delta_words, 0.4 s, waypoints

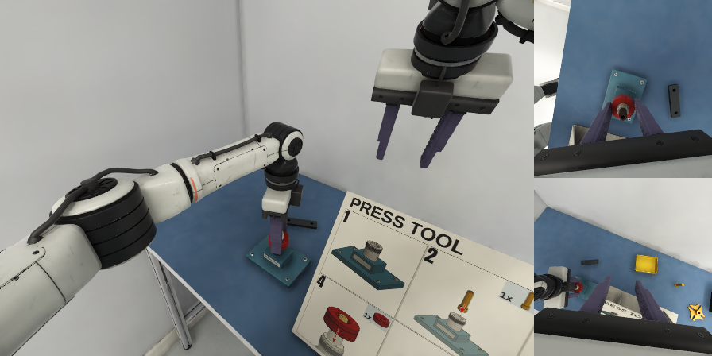R 225 193 371, 18 90 39, 91 0 -43, 55. L 29 455 431, 0 100 0, 26 0 97, 49. Base. Camera 1392, 0 54 84, 100 0 0

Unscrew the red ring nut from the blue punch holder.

R right 0 ccw 1 close 1 L down 1 ccw 51 close 10 B500500500
